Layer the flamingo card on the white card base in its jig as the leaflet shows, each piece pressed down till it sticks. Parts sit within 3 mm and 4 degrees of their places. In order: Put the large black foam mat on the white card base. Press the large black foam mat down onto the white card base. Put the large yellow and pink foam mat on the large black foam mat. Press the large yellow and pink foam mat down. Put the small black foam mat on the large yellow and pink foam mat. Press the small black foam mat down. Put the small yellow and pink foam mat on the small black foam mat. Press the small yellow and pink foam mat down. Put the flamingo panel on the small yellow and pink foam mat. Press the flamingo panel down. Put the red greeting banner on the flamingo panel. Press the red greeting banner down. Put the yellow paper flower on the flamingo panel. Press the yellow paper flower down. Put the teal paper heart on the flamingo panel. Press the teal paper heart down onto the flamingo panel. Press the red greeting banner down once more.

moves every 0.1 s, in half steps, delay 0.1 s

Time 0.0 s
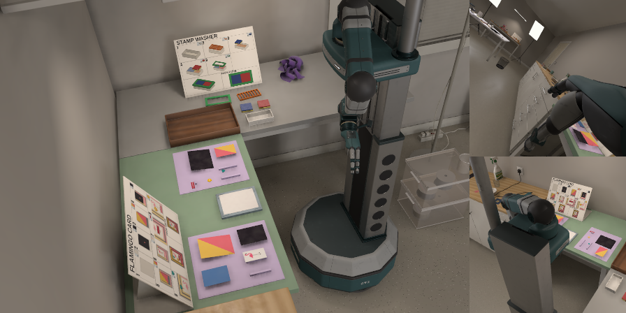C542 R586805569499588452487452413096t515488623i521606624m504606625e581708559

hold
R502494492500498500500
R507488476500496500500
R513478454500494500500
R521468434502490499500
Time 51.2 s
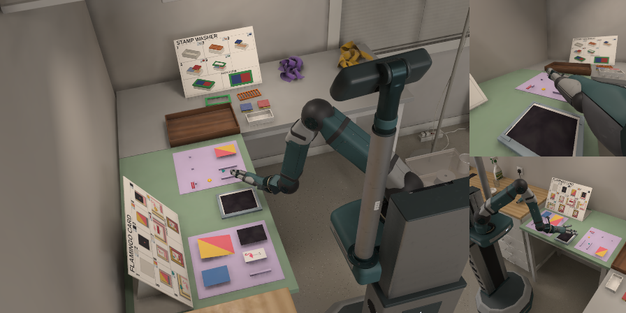C542 R474824562429569489469484594027t561600577i526639602m504645610e543710529

Rt475460507i495421515m502408466
Rt468457495m503439451
Rt476469493i500475497m502479465
Rt485481496i499495499
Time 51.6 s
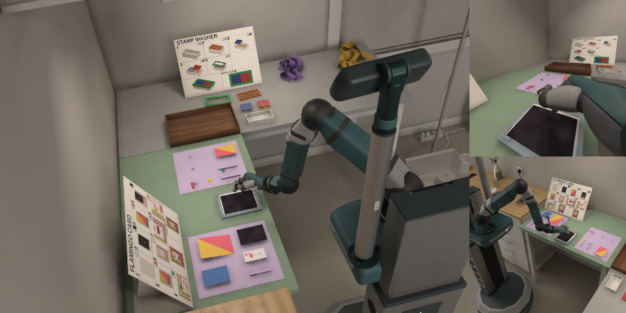C542 R474824562429569489469484594000t537563587i517558627m505547590e543710529

Rt495494498i500498499m500499494
Ri500498499m500500496
R502500495506496499500t498498498i501495499
R503500489516490496500i500498500
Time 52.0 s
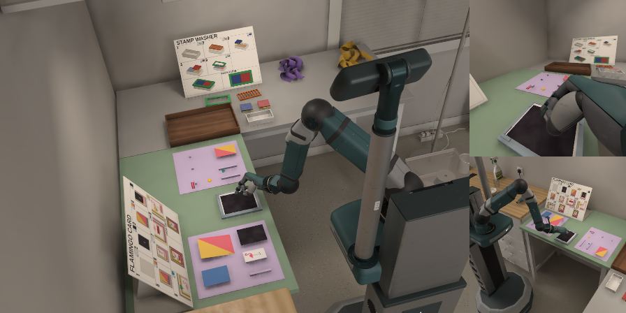C542 R474824562429569489469484594000t523546582i517551625m506544575e543710529

R505502484526484493500i500498500
R504504477533480489500i500498499
R504504475537478489500
R505504472540478490500i500499500
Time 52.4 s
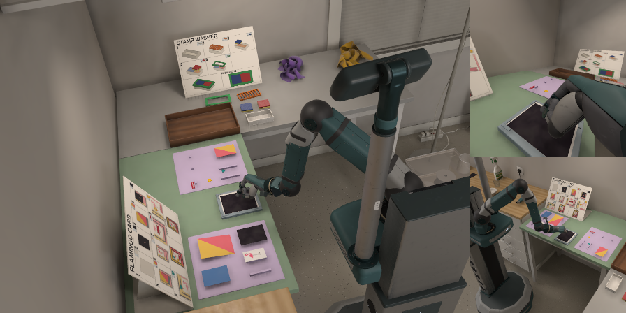C542 R475825559433574494459470586000t521544581i517549625m506544575e542710528

R504506470542478489500
R504506470542478489500
R506506469543478488500
R505506468543478490500
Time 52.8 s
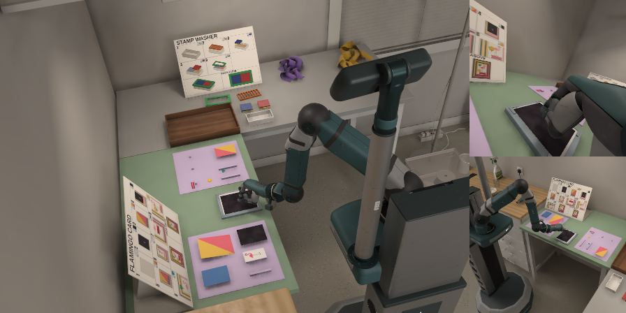C542 R476826554440580507443451566000t521544581i517548625m506544575e540712526

R504506470541480491500
R504508475535484492500
R502514483524488494500
R501520490514494497500
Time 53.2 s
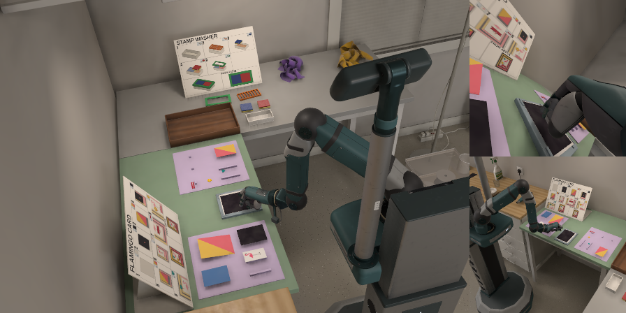C542 R478827548444580523431440540000t521544581i517548624m506544575e537715524

R502522495
R501518497
R499510498500500500500
hold
